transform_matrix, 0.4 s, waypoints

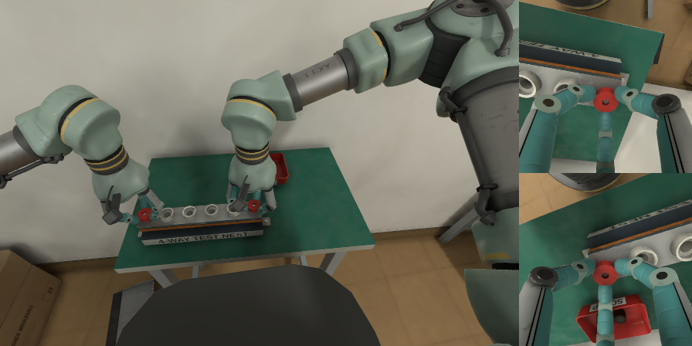R 409 -40 83, 0 0 -100, 78 63 0, 26, tips 0 -22 147, 18 10 147, -18 10 147. L 419 203 84, 0 0 -100, -62 78 0, 26, tips 0 21 147, 18 -11 147, -19 -11 147. Base. Camera 105 -10 503, 69 -10 -72, -14 -99 0
right matrix: -0.631 0.776 0.000 0.409 0.776 0.631 -0.001 -0.040 0.000 -0.001 -1.000 0.083; gripper: 0.026; thumb: 0.000 -0.022 0.147; index: 0.018 0.010 0.147; middle: -0.018 0.010 0.147
left matrix: -0.784 -0.620 0.003 0.419 -0.620 0.784 0.000 0.203 -0.003 -0.002 -1.000 0.084; gripper: 0.026; thumb: 0.000 0.021 0.147; index: 0.018 -0.011 0.147; middle: -0.019 -0.011 0.147
base: 0.000 0.000 0.000

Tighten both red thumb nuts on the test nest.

right matrix: -0.374 0.927 0.000 0.410 0.927 0.374 -0.001 -0.040 -0.001 0.000 -1.000 0.082; gripper: 0.009; thumb: 0.000 -0.007 0.140; index: 0.001 0.001 0.138; middle: -0.003 0.002 0.139
left matrix: -0.932 -0.361 0.003 0.419 -0.361 0.932 -0.002 0.203 -0.002 -0.003 -1.000 0.082; gripper: 0.008; thumb: 0.000 0.005 0.140; index: 0.000 0.000 0.136; middle: -0.002 -0.001 0.137
